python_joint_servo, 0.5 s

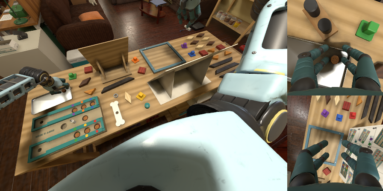R joints -42 134 30 62 -73 84 -10, 543 -531 292, 6 -34 -94, -98 -17 0, 32, tips 19 -24 131, 19 24 131, -19 24 131, -19 -24 131. L joints 88 32 -115 60 -99 49 -38, 674 285 27, 41 11 -91, 26 -97 0, 32, tips 19 24 131, 19 -24 131, -19 -24 131, -19 24 131. Torso joints 775. Base. Camera 112 -32 557, 42 -23 -88, -47 -88 0
right.servo_j([-0.736, 2.332, 0.528, 1.087, -1.277, 1.461, -0.177])
right.gripper.move(0.032)
right.move_thumb(0.019, -0.024, 0.131)
right.move_index(0.019, 0.024, 0.131)
right.move_middle(-0.019, 0.024, 0.131)
right.move_ring(-0.019, -0.024, 0.131)
left.servo_j([1.536, 0.554, -2.011, 1.039, -1.724, 0.856, -0.663])
left.gripper.move(0.032)
left.move_thumb(0.019, 0.024, 0.131)
left.move_index(0.019, -0.024, 0.131)
left.move_middle(-0.019, -0.024, 0.131)
left.move_ring(-0.019, 0.024, 0.131)
torso.move(0.775)
base.move(0.000, 0.000, 0.000)

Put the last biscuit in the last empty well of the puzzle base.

right.servo_j([-0.742, 2.336, 0.530, 1.080, -1.274, 1.461, -0.179])
right.gripper.move(0.033)
right.move_thumb(0.019, -0.025, 0.131)
left.servo_j([1.529, 0.550, -2.011, 1.029, -1.722, 0.852, -0.667])
left.gripper.move(0.017)
left.move_thumb(0.019, 0.016, 0.131)
left.move_index(0.019, -0.015, 0.129)
left.move_middle(-0.019, -0.015, 0.129)
left.move_ring(-0.019, 0.016, 0.129)
